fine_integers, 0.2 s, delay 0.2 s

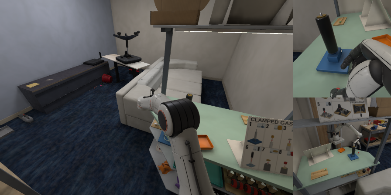R 754 30 85, 66 -24 -71, -34 -94 -1, 41, tips 21 23 177, 22 109 178, 9 62 105, -14 57 94, -30 55 85. Base. Camera 30 164 692, 83 6 -56, 7 -100 0
75392,2979,8550,27506,-4869,11338,4101,2140,2347,17676,2152,10929,17827,913,6225,10536,-1409,5741,9387,-3000,5528,8462,0,0,0

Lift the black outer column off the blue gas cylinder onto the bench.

73733,-3288,15909,27463,-4811,11298,4081,2192,2365,17641,2156,10949,17824,901,6251,10481,-1416,5757,9408,-2959,5519,8449,2,1,1
